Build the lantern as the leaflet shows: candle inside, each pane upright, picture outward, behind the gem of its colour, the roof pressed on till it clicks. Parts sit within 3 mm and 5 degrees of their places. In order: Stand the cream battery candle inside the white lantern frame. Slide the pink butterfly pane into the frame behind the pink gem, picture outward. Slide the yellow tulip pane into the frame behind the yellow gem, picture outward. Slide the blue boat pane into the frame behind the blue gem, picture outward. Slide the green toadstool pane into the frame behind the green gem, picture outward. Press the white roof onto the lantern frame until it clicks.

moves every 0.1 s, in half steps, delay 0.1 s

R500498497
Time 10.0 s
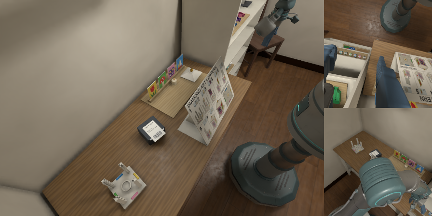C554 R631631444500600500436500423090e659494390

E506510
E522534
E543569
E564602
E578625
E582630
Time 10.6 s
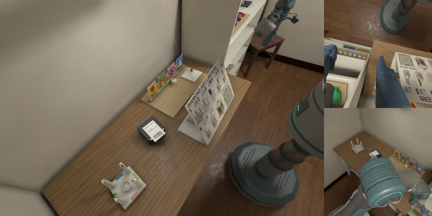C554 R631631444500600500436500423090e659494390

E574618
E556589
hold
hold
hold
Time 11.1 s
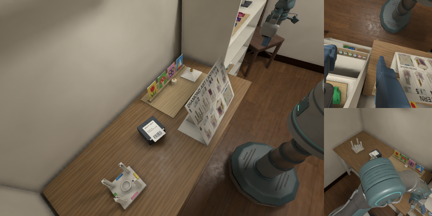C554 R631631444500600500436500423090e659494390

hold
hold
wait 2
R500486497500500500464
R498474494
R490454488
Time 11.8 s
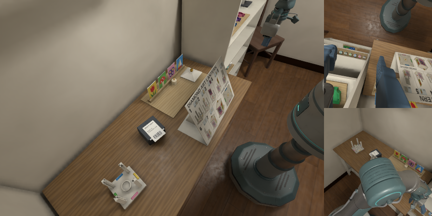C554 R631630445500600499436500423090e659493388

R479438478500496500500
R461430465502494499500
R446434454502492499500
R443442451500492500500
R450450458499494498500
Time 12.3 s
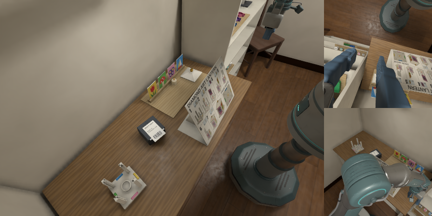C554 R623617438501600501439501421054e660488378

R464464469499496498500
R478478481
R490488490
hold
hold
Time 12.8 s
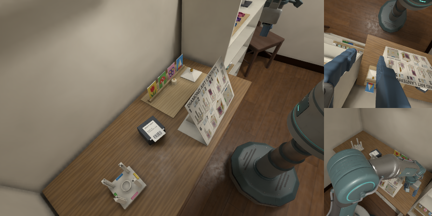C554 R615609432502600500441502419054e660486372

hold
hold
R503498498
R505496496
hold
hold
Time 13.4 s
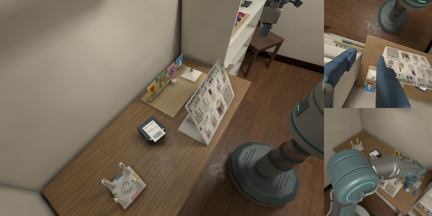C554 R615609432502600500441501419054e660486372

R500498497
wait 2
B504505500
B510514500
B518525499
B525534499
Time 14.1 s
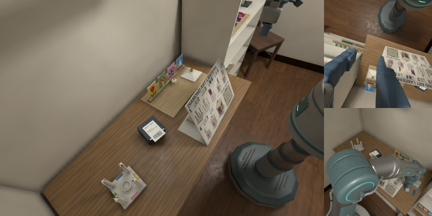C554 R612608431501600500441501419054e654486370

B532542499
B536548499
B539553499
B541555499
B541555499
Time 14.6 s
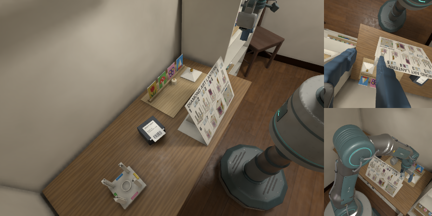C554 R583609424502600500441501419054e624486363

B540553499
B537550499
B532544500
B526535500
B519526500
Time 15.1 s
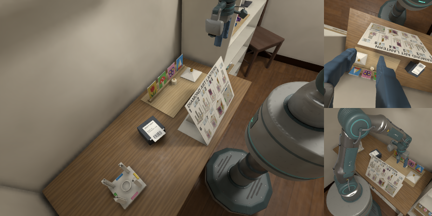C554 R555609418502600500441501419054e600486357

B512516499
hold
hold
hold
hold
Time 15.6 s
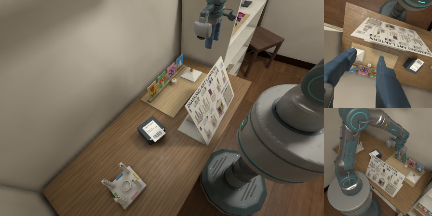C554 R546608416502600500441501419054e591486355

hold
hold
hold
hold
R502500499
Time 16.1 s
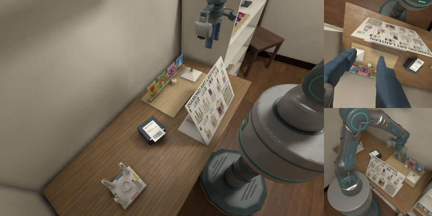C554 R546609416502600500441501419054e591486356

R500512497e497516502
R500528497e497532502
R502540496e497544502
R502540499e497544502
R502532499e498540501
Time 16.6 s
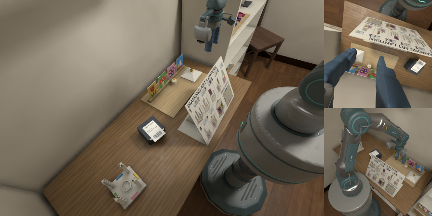C554 R546614416502600500441501419054e591491356

R500516497
hold
hold
hold
hold
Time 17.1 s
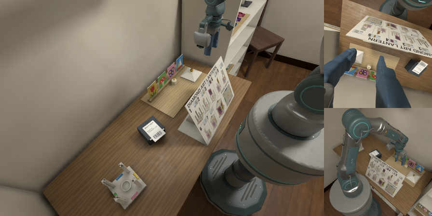C554 R546618416502600500441501419054e591496356

R495506504
R486516511
R468534524
R452548533
R441560541
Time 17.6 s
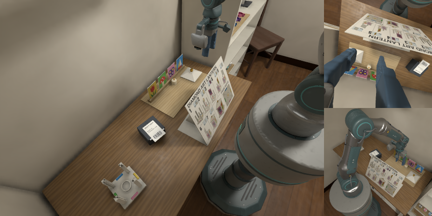C554 R543622418502600500441501419054e587498360

R436566545
R433570547
R433570547501498502500
R433570547
R433570547
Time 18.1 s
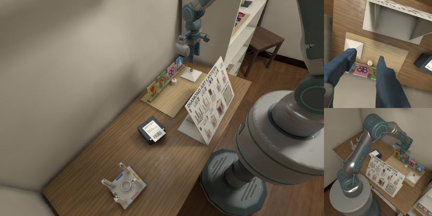C554 R525641432502600499441501419054e568516379

R433570547
R435570547
R440574543
R447580539
R457584529
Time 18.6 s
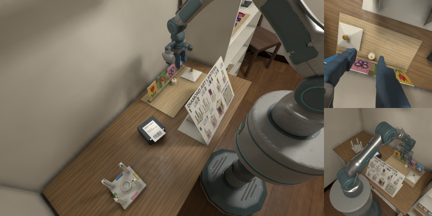C554 R508661444502600499441501419054e555538390

R466586522
R478586514
R489580508
R497560502
R500536500
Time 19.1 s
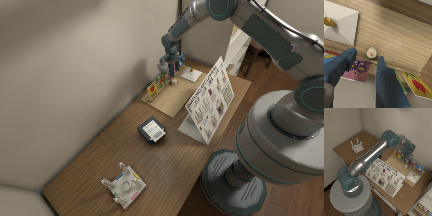C554 R502681448502600499441501419054e549553396

R500514497
hold
hold
hold
hold
R502510499
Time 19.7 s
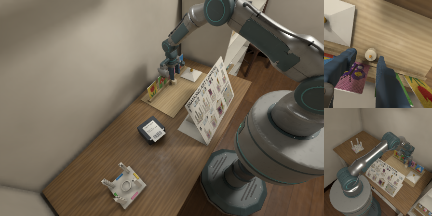C554 R501686449502600500441501419054e548557397

R503526498498498501500
R506544498
R507552500501500502500
R507546500501500502500
R506532501
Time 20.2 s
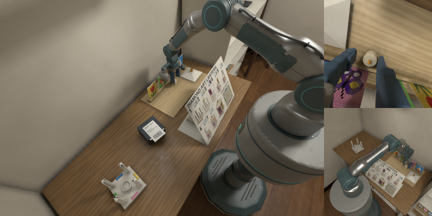C554 R502696449501600500442500419054e547563398

R503514500
hold
hold
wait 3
R499496498
hold
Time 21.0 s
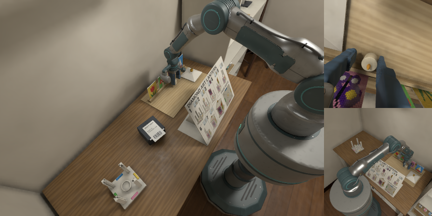C554 R503699449501600500442500418054e547566399

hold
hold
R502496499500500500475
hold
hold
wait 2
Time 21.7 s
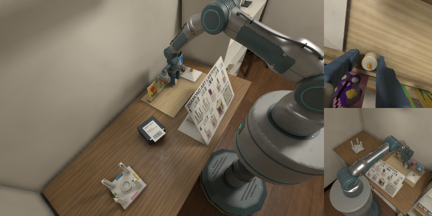C554 R502699449501600500442500418036e547566399

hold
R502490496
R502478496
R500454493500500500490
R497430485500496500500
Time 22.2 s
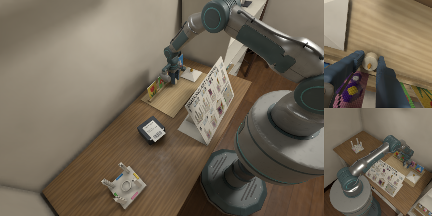C554 R503696449501600500442500418036e547564399

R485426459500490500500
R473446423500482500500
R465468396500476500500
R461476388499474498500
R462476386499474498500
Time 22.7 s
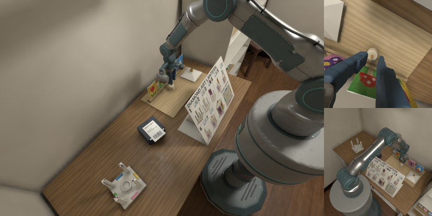C554 R497683433500600500454500411026e545550390

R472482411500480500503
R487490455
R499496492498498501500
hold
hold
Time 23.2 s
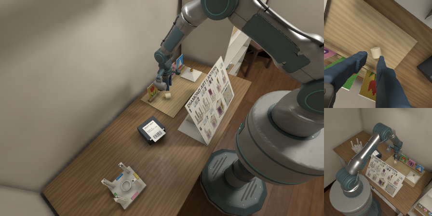C554 R492680419501600500464501407029e541544380

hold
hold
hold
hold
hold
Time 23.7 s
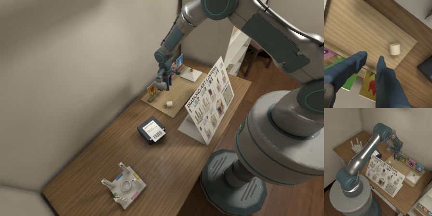C554 R492680419501600500464500407029e541544381

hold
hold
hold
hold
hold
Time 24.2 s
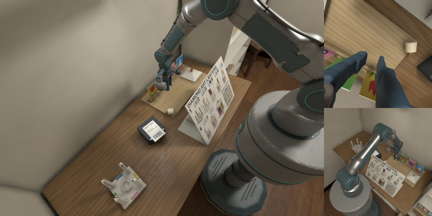C554 R492680419501600500464500407029e541544381

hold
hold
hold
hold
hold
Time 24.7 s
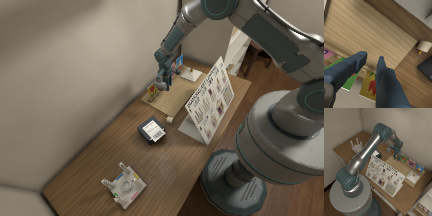C554 R492680419501600500464500407029e541544381

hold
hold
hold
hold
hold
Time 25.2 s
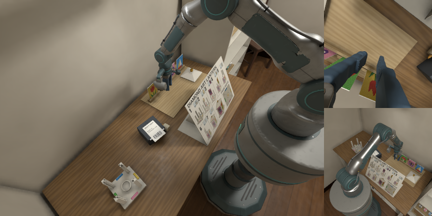C554 R492680419501600500464500407029e541544381

R501498491500506500520
R501498480500514500500
R498496462500528500500
R496496447500540500500
R495496433500550500500
R496498425500556500500
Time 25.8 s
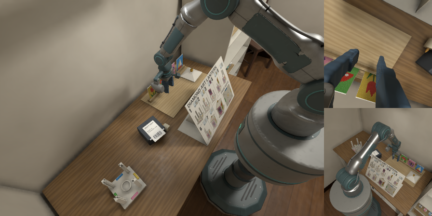C554 R491680411501600500444500417049e539541375

R495498424500558500500
R494498426500558500500
R494498431500558500500
R496500436499560502500
R498504442499560502500
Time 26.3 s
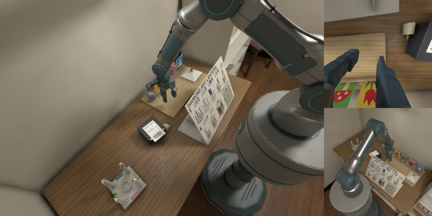C554 R489680394501600500413501451049e537538367

R499504447500558500500
R498506453500558500500
R498506459498558500500
R500508460498558502500
R500508460500558502500
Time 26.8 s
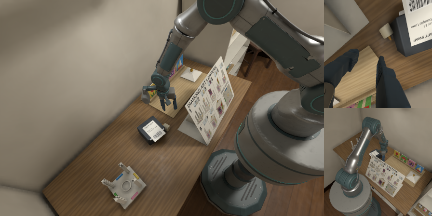C554 R488683380501600500400501506049e534537359

R499506458500558500500
R499508459500558500500
R499522465500552500500
R500536471498540501500
R500538484498524501500
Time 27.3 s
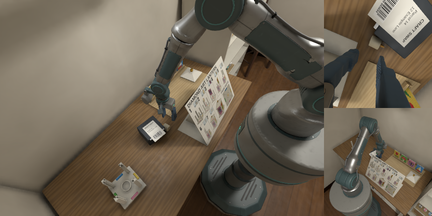C554 R487686371500600500413500549049e531538355

R501532494
R504518499
hold
R503496500
R503496500500500500500
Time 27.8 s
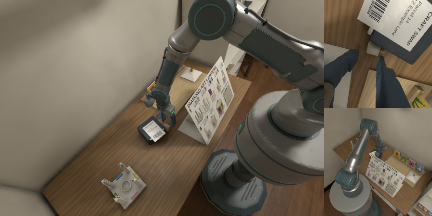C554 R487693368500600499419500558049e528543355

hold
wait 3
R504498502
hold
hold
hold
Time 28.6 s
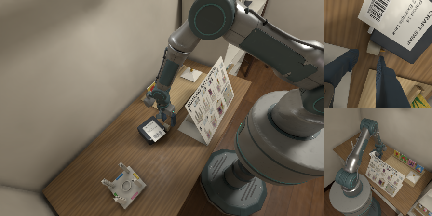C554 R487693369500600499419501558049e528543355

R503500500495502504500
R504506502492504506500
R505516504489504508500
R502522503489504508500
R503526500
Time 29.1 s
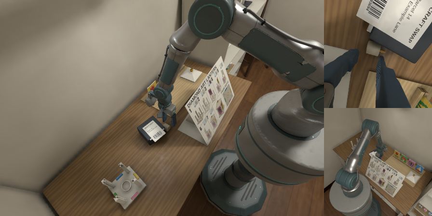C554 R488696369496600493420501560049e528546359

R502526499
R502526496
R502520496
R504514495
R505510496
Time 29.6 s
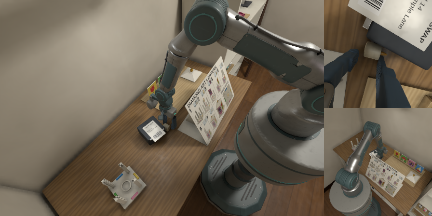C554 R488702368495600492420501561049e526550360

R503504498
hold
hold
hold
R503498500498500501481
hold
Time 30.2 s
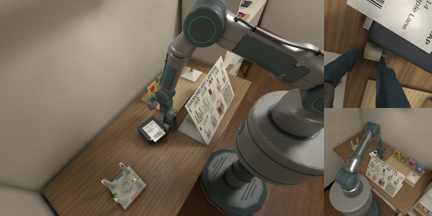C554 R488703368495599492421501561049e526551360

hold
hold
hold
R502496499
R502496499500500500494
hold
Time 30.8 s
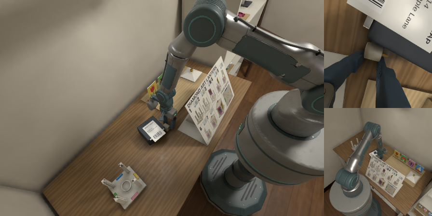C554 R488704368495599491420501561035e526551360

R504496502
R505494506
R509492511
R511488517
R513486523
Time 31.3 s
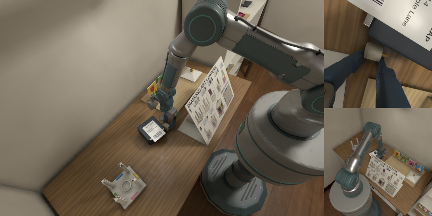C554 R489703369495599491420501561035e527551361

R512484526
R511486524
R510488520
R508490514
hold
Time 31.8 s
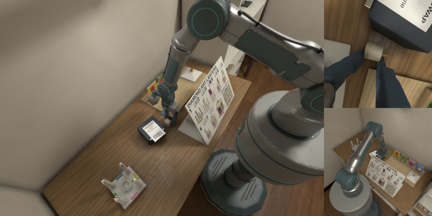C554 R491700375494599491420501561035e529549364

hold
R503498500
hold
R502496503500498500500
R504496509500492500500
R506496521500482500500
